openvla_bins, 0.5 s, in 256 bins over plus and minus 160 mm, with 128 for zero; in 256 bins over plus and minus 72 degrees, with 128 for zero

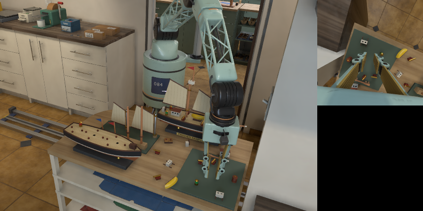R 210 257 1108, -5 87 49, -99 -11 11, 30. Base. Camera 1635, 4 -87 -49

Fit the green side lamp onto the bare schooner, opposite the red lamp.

92 119 124 128 128 128 43 128 128 128
